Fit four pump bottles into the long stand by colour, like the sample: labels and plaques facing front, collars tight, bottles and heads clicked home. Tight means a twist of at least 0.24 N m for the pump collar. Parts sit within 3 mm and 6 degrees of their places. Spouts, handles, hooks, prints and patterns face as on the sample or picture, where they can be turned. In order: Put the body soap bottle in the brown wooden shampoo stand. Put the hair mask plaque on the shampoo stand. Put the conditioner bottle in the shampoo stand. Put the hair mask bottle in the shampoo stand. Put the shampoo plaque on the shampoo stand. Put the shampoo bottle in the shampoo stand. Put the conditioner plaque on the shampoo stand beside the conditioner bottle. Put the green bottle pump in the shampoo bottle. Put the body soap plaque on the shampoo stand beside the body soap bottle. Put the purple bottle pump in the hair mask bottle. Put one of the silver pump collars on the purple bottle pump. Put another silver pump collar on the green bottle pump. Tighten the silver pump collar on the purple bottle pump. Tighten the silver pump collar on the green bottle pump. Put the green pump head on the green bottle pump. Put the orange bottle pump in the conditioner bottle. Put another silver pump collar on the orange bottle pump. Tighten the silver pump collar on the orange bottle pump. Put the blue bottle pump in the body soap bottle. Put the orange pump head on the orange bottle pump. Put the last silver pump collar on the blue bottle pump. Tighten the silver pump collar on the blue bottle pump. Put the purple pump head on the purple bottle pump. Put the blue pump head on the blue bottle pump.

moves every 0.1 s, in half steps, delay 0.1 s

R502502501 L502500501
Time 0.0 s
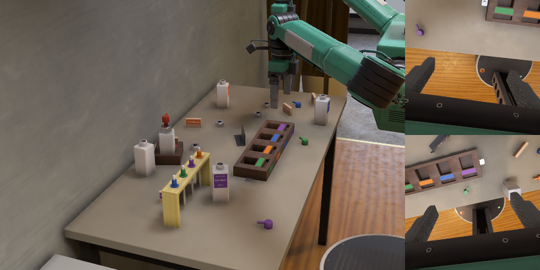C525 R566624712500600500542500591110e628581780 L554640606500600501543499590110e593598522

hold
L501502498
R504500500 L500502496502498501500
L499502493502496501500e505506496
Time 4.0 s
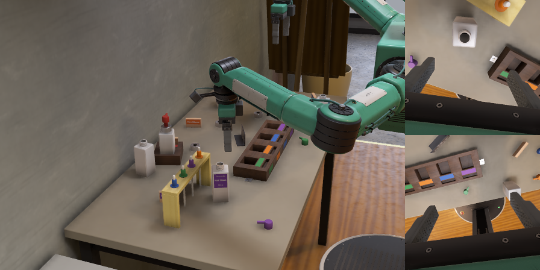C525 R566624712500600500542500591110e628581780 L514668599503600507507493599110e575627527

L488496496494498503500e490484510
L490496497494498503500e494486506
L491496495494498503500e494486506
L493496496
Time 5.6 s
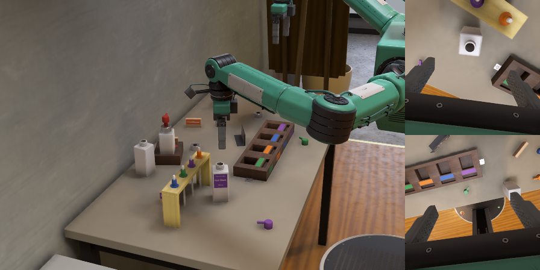C525 R566624712500600500542500591110e628581780 L510666598500600500504500600110e572622529

hold
R515514506
R530532512
R555556525
R574578536500500500462 L504500502
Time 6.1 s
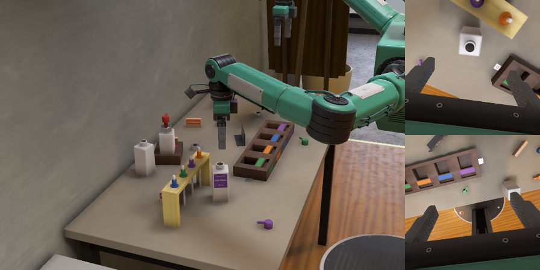C525 R570628713500600500542500591110e632583785 L510666598500600500504500600110e572622529

R585592540
R590596540e556542565
R593600542e560544562
R593600542e562548558
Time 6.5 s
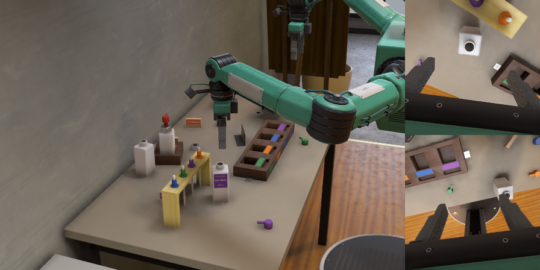C525 R585645720500600500542500591072e640590795 L510666598500600500504500600110e572622529

R592602541e561554556
R586602538e558554548
R574598531e548550537
R559590525
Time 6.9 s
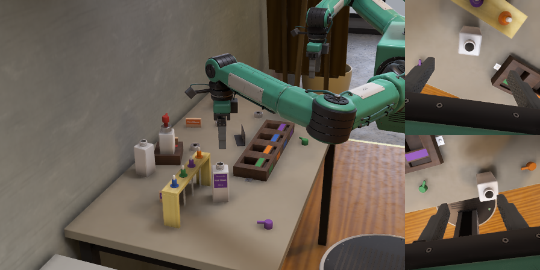C525 R606668730500600500542500591072e655604809 L510666598500600500504500600110e572622529

R539568517
R519542508
R505520503
hold
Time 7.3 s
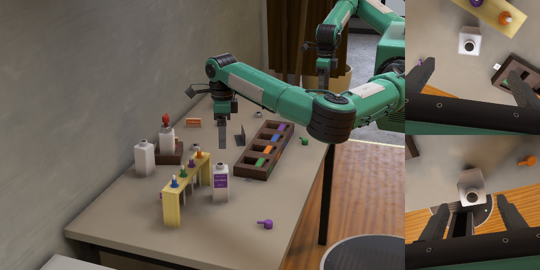C525 R613680732500600500542500591072e658609812 L510666598500600500504500600110e572622529

hold
R503500499
hold
hold
R503502499
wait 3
R503510499
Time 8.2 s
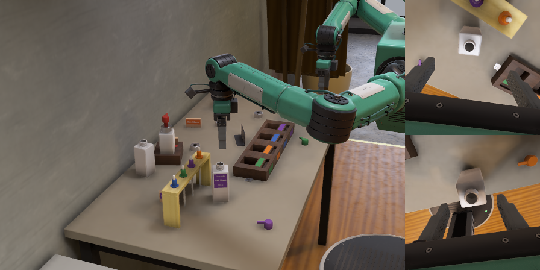C525 R613681732500600500542500591072e658610812 L510666598500600500504500600110e572622529

R503520499500498500500
R503536499
R503548499
R504556502
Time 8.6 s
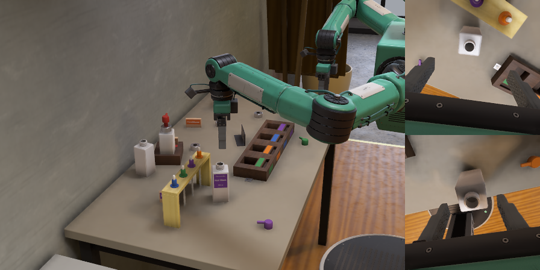C525 R613688732500600500541500591072e656614812 L510666598500600500504500600110e572622529

R502554501e488524501
R503540499e489514499
R503526499500500500460
R503514499499500502460
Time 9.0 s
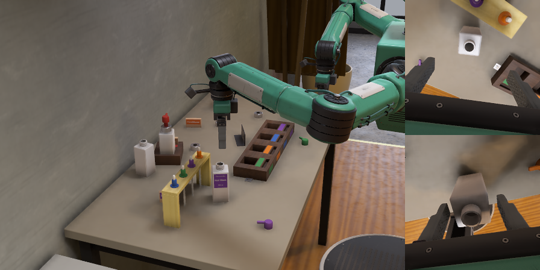C525 R613696732500600500541500591068e655617812 L510666598500600500504500600110e572622529

R502506501499500502460
R500504500500500500490
R500504500500500500490
R502504501500500500490
